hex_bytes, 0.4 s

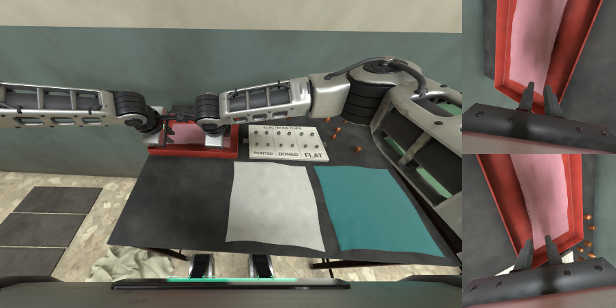R -43 391 372, 2 89 46, 4 -46 89, 25. L -213 391 381, 2 89 46, -4 46 -88, 20. Base. Head 0 52. Camera 451, 0 79 61, 100 0 0

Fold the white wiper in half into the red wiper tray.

7337E759B9A97F27F8A318CC81E59D64A8087FAA21800800800800800
